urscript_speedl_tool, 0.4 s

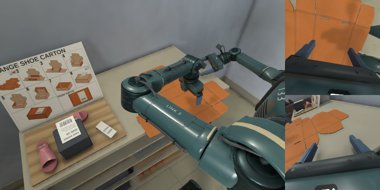R 309 664 819, -93 34 -12, -13 1 99, 99. L 206 623 567, 17 98 10, 48 1 -88, 100. Base. Camera 696, -3 73 68, 100 4 0

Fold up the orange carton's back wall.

speedl(in_tool([-0.002, -0.010, 0.022, 0.00, 0.00, 0.00]), a=5) # right
rq_move(25) # right
speedl(in_tool([-0.028, 0.009, 0.112, 0.00, 0.00, 0.00]), a=5) # left
rq_move(22) # left
set_base([0.000, 0.000, 0.000])
